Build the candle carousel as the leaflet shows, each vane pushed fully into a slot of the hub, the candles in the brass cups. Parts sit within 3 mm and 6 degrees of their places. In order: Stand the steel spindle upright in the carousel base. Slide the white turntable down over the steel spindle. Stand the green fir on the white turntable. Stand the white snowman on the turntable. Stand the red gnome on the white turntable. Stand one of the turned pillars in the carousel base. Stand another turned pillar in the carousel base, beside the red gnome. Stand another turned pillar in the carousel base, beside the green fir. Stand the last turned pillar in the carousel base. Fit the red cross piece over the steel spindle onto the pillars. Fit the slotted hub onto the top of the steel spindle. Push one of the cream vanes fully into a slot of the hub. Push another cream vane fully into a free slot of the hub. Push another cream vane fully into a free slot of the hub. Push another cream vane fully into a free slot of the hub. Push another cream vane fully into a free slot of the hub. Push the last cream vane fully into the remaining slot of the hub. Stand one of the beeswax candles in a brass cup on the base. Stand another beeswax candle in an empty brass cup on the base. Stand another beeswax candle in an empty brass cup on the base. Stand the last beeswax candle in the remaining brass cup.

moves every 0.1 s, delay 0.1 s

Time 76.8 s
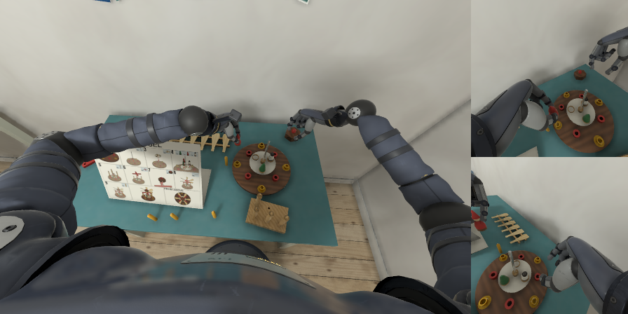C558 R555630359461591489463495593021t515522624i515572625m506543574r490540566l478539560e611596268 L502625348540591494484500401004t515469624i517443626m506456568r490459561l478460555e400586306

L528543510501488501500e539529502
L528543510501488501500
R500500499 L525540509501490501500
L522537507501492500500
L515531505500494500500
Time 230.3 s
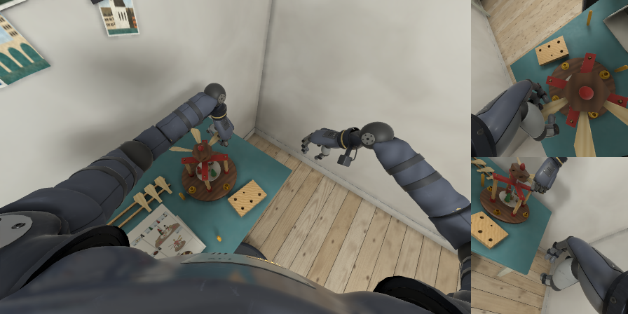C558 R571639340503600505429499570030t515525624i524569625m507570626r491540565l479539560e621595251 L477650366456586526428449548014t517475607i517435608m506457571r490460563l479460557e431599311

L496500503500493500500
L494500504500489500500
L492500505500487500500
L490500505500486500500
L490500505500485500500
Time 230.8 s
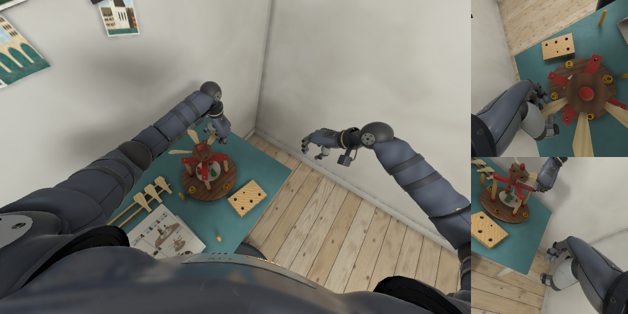C558 R571639340503600505429499570030t515525624i524569625m507570626r491540565l479539560e621595251 L474650368453586517421450534014t517475607i517435608m506457571r490460563l479460557e430599311

L490500505500485500500
L491500504500485500500
L490500503500485501500
L490500502500485501500
L490500501500486500500
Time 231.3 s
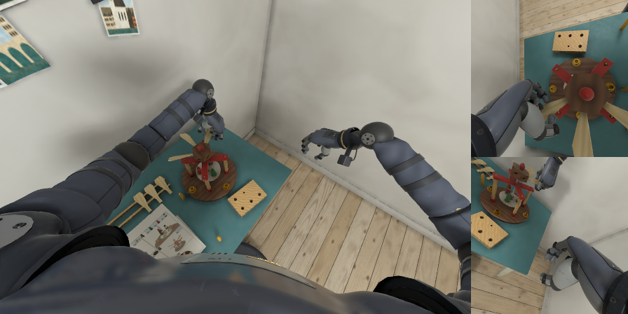C558 R571639340503600505429499570030t515525624i524569625m507570626r491540565l479539560e621595251 L468650370449586503415449510014t517475607i517435608m506457571r490460563l479460557e429600310

L490500501501486500500
L489500501501485500500
L489500500500485500500
L490499500500485500500
L490500499500485500500
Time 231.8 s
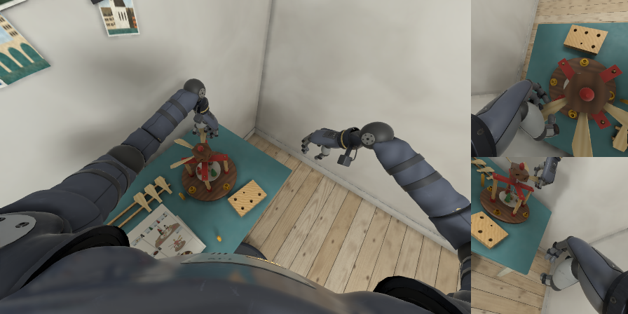C558 R571639340503600505429499570030t515525624i524569625m507570626r491540565l479539560e621595251 L463650369450586489415449486014t517475607i517435608m506457571r490460563l479460557e425601308

L489500498500485500500
L489500498500486500500
L490500498500486500500
L490500497500485500500
L490500496500485500500
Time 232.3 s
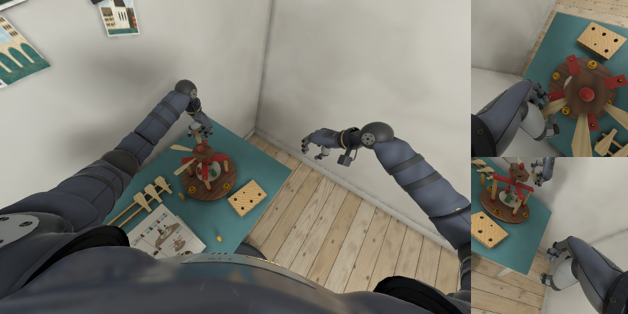C558 R571639340503600505429499570030t515525624i524569625m507570626r491540565l479539560e621595251 L458650368456586475422449463014t517475607i517435608m506457571r490460563l479460557e421602306

L491500495500485501500
L491500495500485501500
L491499495500485500500
L491500494500486500500
L491500493500486500500
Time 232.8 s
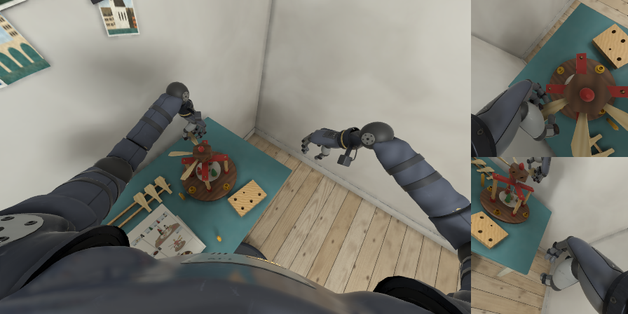C558 R571639340503600505429499570030t515525624i524569625m507570626r491540565l479539560e621595251 L453650365464586464436449442014t517475607i517435608m506457571r490460563l479460557e417605302

L492500493500485500500
L493500493500486500500
L494500494500489500500
L496500496500492500500
L498500497500495500500
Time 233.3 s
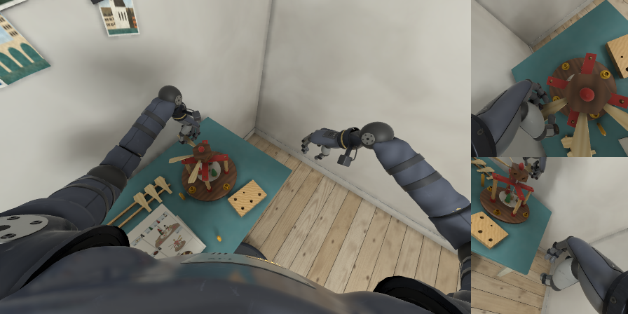C558 R571639340503600505429499570030t515525624i524569625m507570626r491540565l479539560e621595251 L449650361474586457452450428014t517475607i517435608m506457571r490460563l479460557e413607297

hold
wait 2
Li500501500
Lt501500500i500501500
Lt500502500i500498500
Lt500503500i500497499
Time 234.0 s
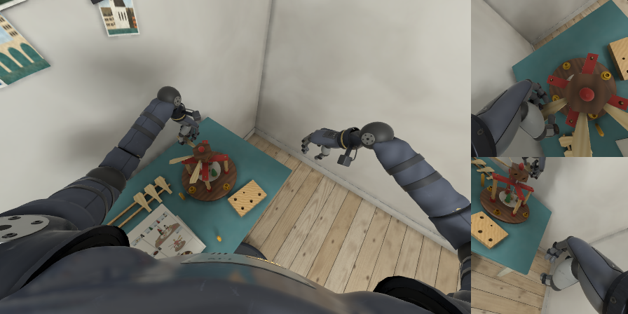C558 R571639340503600505429499570030t515525624i524569625m507570626r491540565l479539560e621595251 L449650361476586456454450427014t517475607i517435609m506457571r490460563l479460557e413608296

Lt499505501i499496500
Lt499505500i499492500m500500501r500500501l500500501
Lt499502500m500500502r500500502
Lm500500503l500500502
Lt500500499r500500502
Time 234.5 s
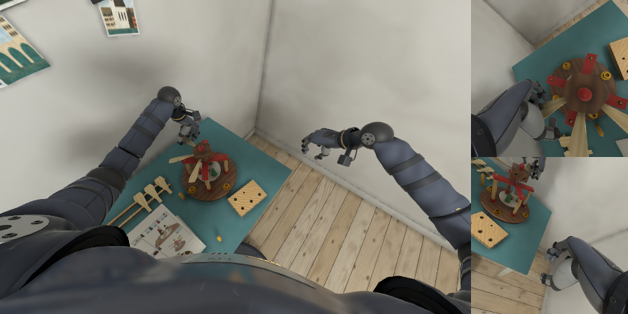C558 R571639340503600505429499570030t515525624i524569625m507570626r491540565l479539560e621595251 L449650361476586456454450427024t516481607i516427608m506457572r490460564l479460557e413608296

hold
Ll500501501
hold
hold
Le495495502
Le488488505
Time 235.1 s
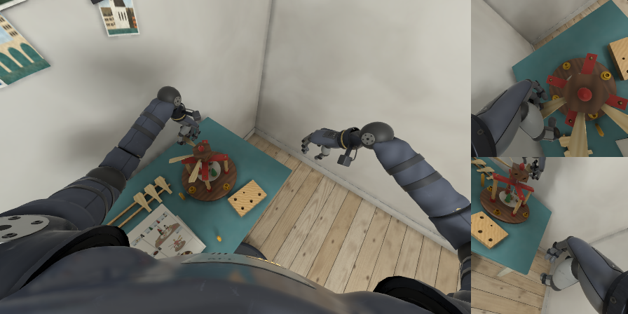C558 R571639340503600505429499570030t515525624i524569625m507570626r491540565l479539560e621595251 L449650361476586456454450427025t516481606i516425608m506457574r490460566l478461560e413608296

Le483483507
Le483482508
Le484481508
Le485479509
Le487479509
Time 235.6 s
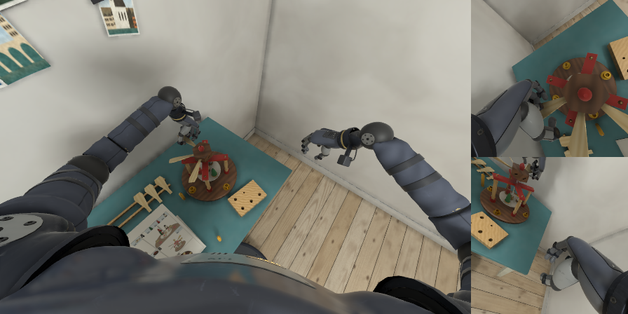C558 R571639340503600505429499570030t515525624i524569625m507570626r491540565l479539560e621595251 L449650361475586456454449427025t516481606i516425608m506457574r490460566l478461560e405599299

Le490481508
hold
L499500500500499500500
hold
hold
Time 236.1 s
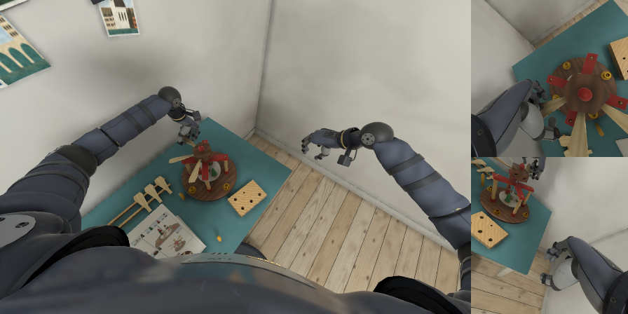C558 R571639340503600505429499570030t515525624i524569625m507570626r491540565l479539560e621595251 L449650361475586456455449427025t516481606i516425608m506457574r490460566l478461560e400592302

R499500500 L501499500
R495500501 L502495502
R490500501 L503490505
R481500503 L503484508
R471500505 L501481511500501499500
R461499507 L491486512502501497500
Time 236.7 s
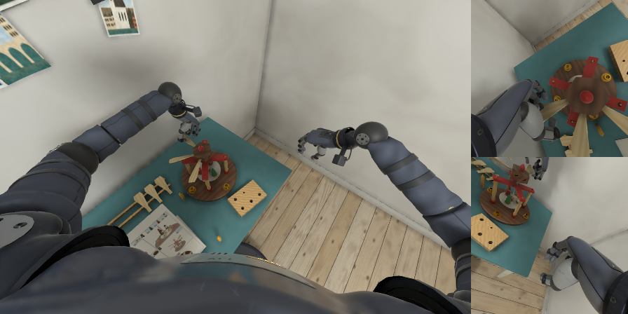C558 R567639341503600505429499570030t515525624i524569625m507570626r491540565l479539560e619596253 L450646363476586456455449427025t516481606i516425608m506457574r490460566l478461560e402591304

R456500507 L478493511504502495500
R458499506 L463497512506503493500
R465499504 L454497513508503490500
R476499503 L448496509508503489500e469490477
R486500502 L447496501508503490500e468488474
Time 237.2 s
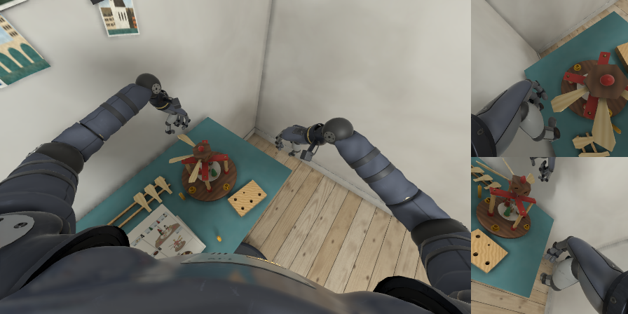C558 R546639344504600505429499570030t515525624i524569625m507570626r491540565l479539560e608603263 L436642370484592464446462425025t516481606i516425608m506457574r490460566l478461560e394588299

R495500501 L450495487507503492500
L454496474505502494500
L458500465504501495500
R500500499 L462505460504501496500
L467514460503502496500
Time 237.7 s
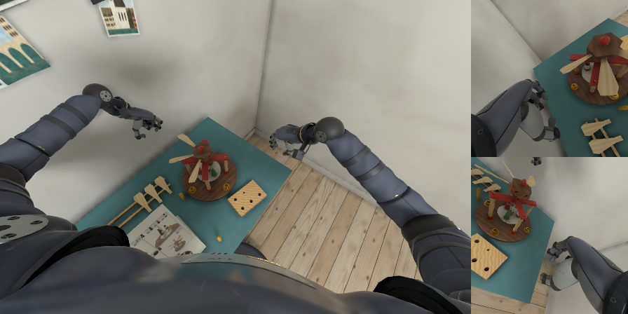C558 R542639345503600505429499570030t515525624i524569625m507570626r491540565l479539560e606604265 L410640362496597476439479424025t516481606i516425608m506457574r490460566l478461560e375579281

L472523461503502496500
L479532463502501496500
L484538465502501496500
L488543468502501496500
L490545469502501497500
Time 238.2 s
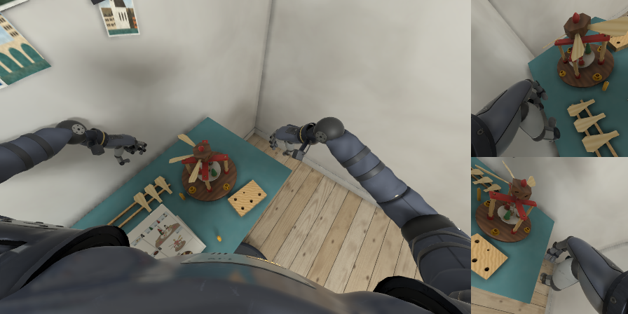C558 R542639345503600505429499570030t515525624i524569625m507570626r491540565l479539560e606604265 L396654341503598482435488425025t516481606i516425608m506457574r490460566l478461560e366568265

L492546469502501497500e502515489
L493545470503501497500
L492545471503501498500
L492544470502501498500
L493539473502501498500
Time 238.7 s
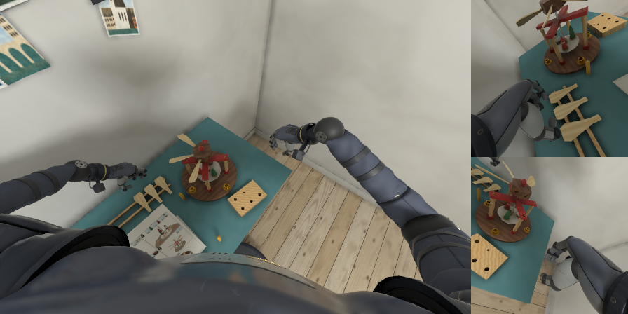C558 R542639345503600505429499570030t515525624i524569625m507570626r491540565l479539560e606604265 L392679325508599486434495425025t516481606i516425608m506457574r490460566l478461560e367578257

L495532478502501498500
L497522485
L498513491
L499506497500500500500
L500502499
